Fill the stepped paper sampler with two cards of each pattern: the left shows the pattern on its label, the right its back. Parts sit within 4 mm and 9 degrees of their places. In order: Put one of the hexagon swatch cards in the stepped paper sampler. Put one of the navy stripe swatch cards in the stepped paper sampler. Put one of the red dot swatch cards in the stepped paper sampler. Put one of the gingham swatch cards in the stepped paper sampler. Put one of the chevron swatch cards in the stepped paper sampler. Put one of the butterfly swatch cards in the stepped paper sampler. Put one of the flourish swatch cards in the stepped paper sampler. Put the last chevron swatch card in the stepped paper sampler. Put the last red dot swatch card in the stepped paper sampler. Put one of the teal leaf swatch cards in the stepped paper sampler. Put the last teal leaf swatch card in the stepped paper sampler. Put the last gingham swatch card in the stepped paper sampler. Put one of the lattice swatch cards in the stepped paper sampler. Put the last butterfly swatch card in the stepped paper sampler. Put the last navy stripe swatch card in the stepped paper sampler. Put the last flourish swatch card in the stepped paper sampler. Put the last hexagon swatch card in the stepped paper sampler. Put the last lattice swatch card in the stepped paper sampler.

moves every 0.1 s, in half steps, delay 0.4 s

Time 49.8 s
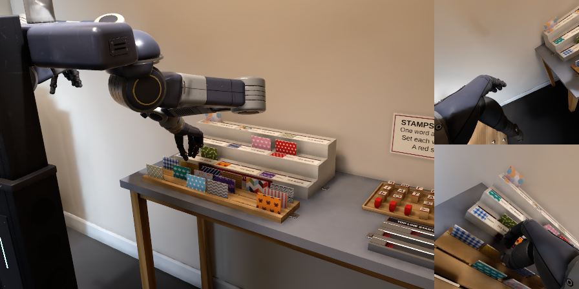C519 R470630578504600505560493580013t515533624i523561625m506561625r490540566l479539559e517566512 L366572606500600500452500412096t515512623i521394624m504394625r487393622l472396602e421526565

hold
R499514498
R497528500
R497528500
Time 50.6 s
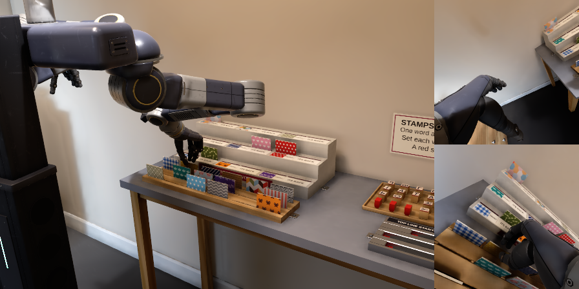C519 R470633578504600505560494580013t515533624i523561625m506561625r490540566l479539559e516568512 L366572606500600500452500412096t515512623i521394624m504394625r487393622l472396602e421526565

Rt500503500i500496500m501496500
Rt500504500
Rt500504500i500495500m500495500
Rt500504500i500495500m500495500
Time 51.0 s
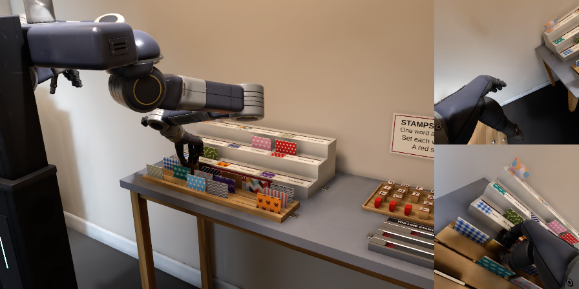C519 R470637578504600505560494580013t515533624i523561625m506561625r490540566l479539559e516569512 L366572606500600500452500412096t515512623i521394624m504394625r487393622l472396602e421525565

Rt500504500i500495500m500495500
Rt500504500i500495500m500495500
R499496498t500501500i500499500m500499500
R500480500t501504499i499499499m499499499r500500499l500500499e502486503
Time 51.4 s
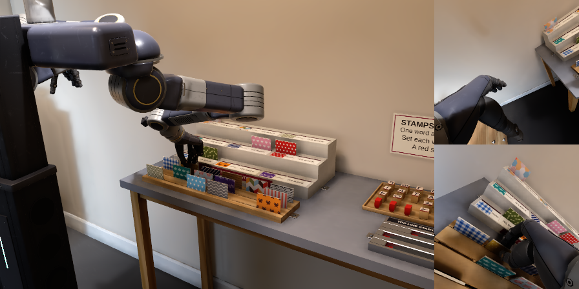C519 R470637578504600505560494580006t515536624i524557625m507557625r490540566l479539559e516570512 L366572606500600500452500412096t515512623i521394624m504394625r487393622l472396602e421525565

R503462500t501504498r500500497l500500497e507474502
R522446506500500497500t501506498i500497499m500496498e514462495
R544438513501500494500m500496499r500500497
R563438518501500494500t500505499i500496499r500501498l501501498
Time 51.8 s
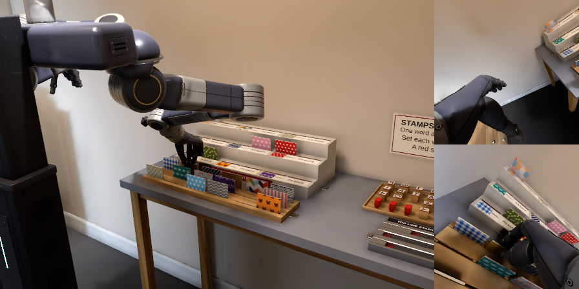C519 R470636578504600505560494580000t515538625i524553626m507553626r490540566l479539559e516569512 L366572606500600500452500412096t515512623i521394624m504394625r487393622l472396602e421525565

R574444523501500494500
R580450525501500494500e519458469
R583452526501500494500e518460467
R584454528501500494500e515466469
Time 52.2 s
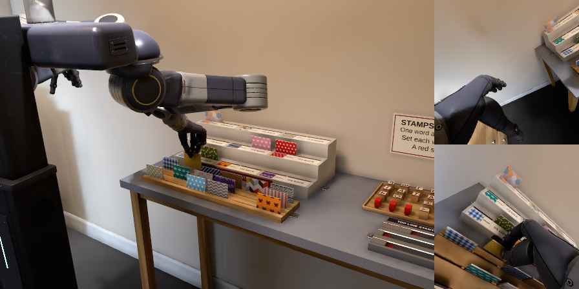C519 R475626580506600505560492580000t515539624i524553625m506552625r490540563l478539557e519562510 L366572606500600500452500412096t515512623i521394624m504394625r487393622l472396602e421526565

R584458528501500494500e511472475
R584462528501500494500e509476481
R586462526501502494500
R586464526501502494500
